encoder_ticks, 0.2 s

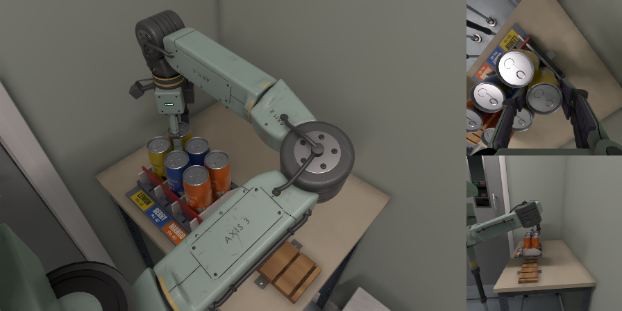R joints 10 108 -76 104 -69 98 -43, 553 330 132, 0 1 -100, 63 77 1, 57. Torso joints 577. Base. Camera 290 -186 645, 44 53 -72, 76 -65 -1
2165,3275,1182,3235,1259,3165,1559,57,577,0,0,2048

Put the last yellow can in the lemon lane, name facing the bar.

2167,3269,1176,3241,1252,3158,1561,67,577,0,0,2048
